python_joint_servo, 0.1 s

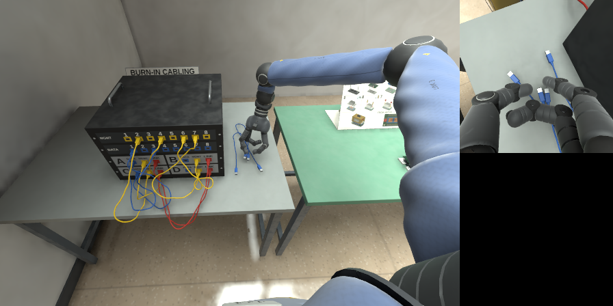R joints 93 42 -112 87 -71 26 83, 760 -284 885, -28 26 -92, 64 77 2, 0, tips 0 -18 169, 15 21 178, -15 -25 119. Torso joints 753. Base. Head -14 46. Camera 136 -26 1569, 67 -16 -73, -24 -97 0
arm.servo_j([1.629, 0.740, -1.961, 1.511, -1.247, 0.451, 1.452])
arm.gripper.move(0.000)
arm.move_thumb(0.000, -0.018, 0.169)
arm.move_index(0.015, 0.021, 0.178)
arm.move_middle(-0.015, -0.025, 0.119)
torso.move(0.753)
base.move(0.000, 0.000, 0.000)
head.move(-0.240, 0.806)

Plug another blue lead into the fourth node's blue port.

arm.servo_j([1.578, 0.724, -1.954, 1.468, -1.239, 0.445, 1.523])
arm.move_thumb(0.000, -0.019, 0.169)
torso.move(0.758)
head.move(-0.238, 0.806)
